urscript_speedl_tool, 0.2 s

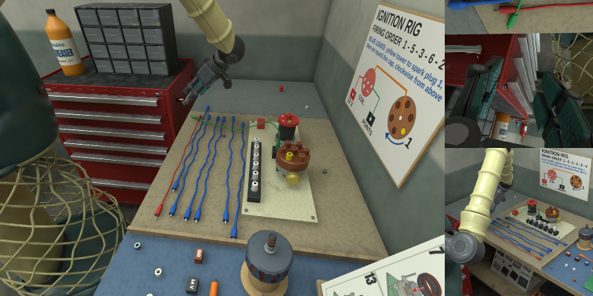R -109 365 837, -59 73 34, -52 -2 -85, 50. Base. Camera 520, -1 61 79, 100 1 0

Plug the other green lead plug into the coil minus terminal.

speedl(in_tool([0.034, -0.052, 0.075, 0.44, -0.39, 0.42]), a=5)
rq_move(141)
set_base([0.000, 0.000, 0.00])
